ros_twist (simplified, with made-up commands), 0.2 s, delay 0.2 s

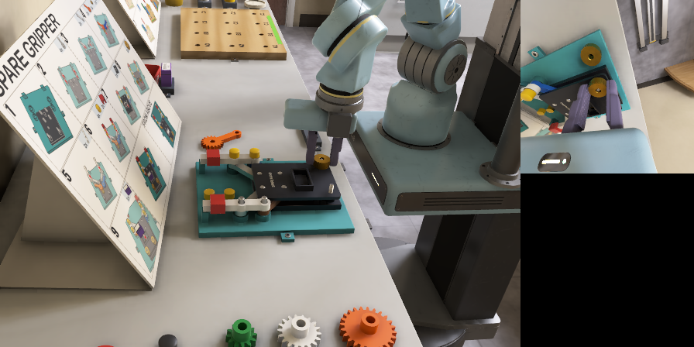R 359 342 903, 0 -1 -100, -99 16 0, 25. Camera 583 1030 1337, -14 -82 -55, -99 12 7

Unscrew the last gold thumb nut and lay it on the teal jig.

twist: {linear: {x: 0.009, y: -0.019, z: 0.000}, angular: {x: -0.01, y: 0.00, z: 2.01}}
gripper: {position: 0.015}
